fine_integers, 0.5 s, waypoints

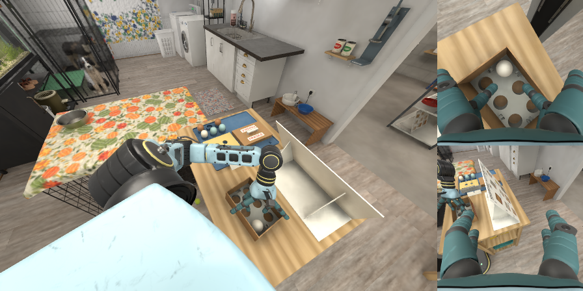R 476 -287 347, 47 74 -49, 84 -54 -2, 112, tips 19 -66 131, 19 66 131, -19 66 131, -19 -66 131. L 312 101 106, -38 -32 -87, -72 69 6, 112, tips 18 92 115, 19 -94 113, -19 -30 131, -19 30 131. Base. Head 52 49. Camera 102 60 663, 41 52 -75, 78 -62 0
47633,-28682,34726,-20739,-11129,-12011,11170,1857,-6586,13115,1857,6572,13120,-1857,6572,13121,-1857,-6570,13121,31190,10061,10552,10583,-24185,2032,11170,1831,9214,11511,1857,-9436,11313,-1857,-3008,13080,-1857,3003,13082,0,0,0,8994,8515

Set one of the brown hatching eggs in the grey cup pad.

47626,-28632,34742,-20752,-11136,-12004,11170,1858,-6583,13116,1857,6568,13122,-1857,6568,13122,-1857,-6567,13122,36104,20637,12461,18517,-21850,50,11170,1832,9210,11515,1857,-9420,11326,-1857,-3018,13073,-1857,3011,13075,0,-1,3,8989,8516
